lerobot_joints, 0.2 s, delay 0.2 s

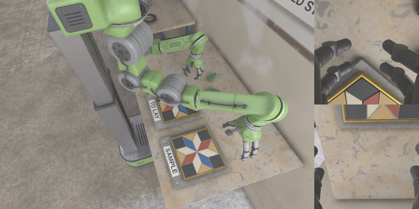R joints 45 -7 84 36 121 147 -14, 400 -513 191, 0 0 -100, 0 100 0, 126, tips 18 -74 147, 18 74 147, -18 74 147, -18 -74 147. L joints -31 -7 43 74 125 142 -71, 429 -16 69, -1 -1 -100, 68 -73 0, 41, tips 18 28 146, 18 -28 146, -18 -29 146, -18 28 147. Torso joints 796. Base. Camera 49 -678 867, 11 54 -83, 96 -29 -6
{"right_j1.pos": 44.8, "right_j2.pos": -7.2, "right_j3.pos": 83.8, "right_j4.pos": 35.8, "right_j5.pos": 120.9, "right_j6.pos": 146.9, "right_j7.pos": -14.0, "right_grip.pos": 100, "right_thumb_x.pos": 18.4, "right_thumb_y.pos": -73.9, "right_thumb_z.pos": 146.7, "right_index_x.pos": 18.4, "right_index_y.pos": 73.7, "right_index_z.pos": 146.7, "right_middle_x.pos": -18.4, "right_middle_y.pos": 73.7, "right_middle_z.pos": 146.7, "right_ring_x.pos": -18.4, "right_ring_y.pos": -73.7, "right_ring_z.pos": 146.7, "left_j1.pos": -31.0, "left_j2.pos": -7.0, "left_j3.pos": 43.3, "left_j4.pos": 73.6, "left_j5.pos": 125.2, "left_j6.pos": 142.0, "left_j7.pos": -71.3, "left_grip.pos": 32, "left_thumb_x.pos": 18.5, "left_thumb_y.pos": 28.3, "left_thumb_z.pos": 146.2, "left_index_x.pos": 18.4, "left_index_y.pos": -28.3, "left_index_z.pos": 146.3, "left_middle_x.pos": -18.4, "left_middle_y.pos": -28.9, "left_middle_z.pos": 146.2, "left_ring_x.pos": -18.4, "left_ring_y.pos": 28.2, "left_ring_z.pos": 146.5, "t1.pos": 795.7, "forward.pos": 0.0, "left.pos": 0.0, "turn_left.pos": 0.0}

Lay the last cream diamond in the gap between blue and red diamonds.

{"right_j1.pos": 44.8, "right_j2.pos": -7.2, "right_j3.pos": 83.8, "right_j4.pos": 35.8, "right_j5.pos": 120.9, "right_j6.pos": 146.9, "right_j7.pos": -14.0, "right_grip.pos": 100, "right_thumb_x.pos": 18.4, "right_thumb_y.pos": -73.8, "right_thumb_z.pos": 146.7, "right_index_x.pos": 18.4, "right_index_y.pos": 73.6, "right_index_z.pos": 146.7, "right_middle_x.pos": -18.4, "right_middle_y.pos": 73.6, "right_middle_z.pos": 146.7, "right_ring_x.pos": -18.4, "right_ring_y.pos": -73.6, "right_ring_z.pos": 146.7, "left_j1.pos": -18.8, "left_j2.pos": 0.2, "left_j3.pos": 39.5, "left_j4.pos": 68.5, "left_j5.pos": 127.3, "left_j6.pos": 138.4, "left_j7.pos": -69.8, "left_grip.pos": 32, "left_thumb_x.pos": 18.5, "left_thumb_y.pos": 28.4, "left_thumb_z.pos": 146.2, "left_index_x.pos": 18.4, "left_index_y.pos": -28.4, "left_index_z.pos": 146.2, "left_middle_x.pos": -18.4, "left_middle_y.pos": -29.0, "left_middle_z.pos": 146.2, "left_ring_x.pos": -18.4, "left_ring_y.pos": 28.3, "left_ring_z.pos": 146.5, "t1.pos": 795.7, "forward.pos": 0.0, "left.pos": -0.1, "turn_left.pos": 0.0}
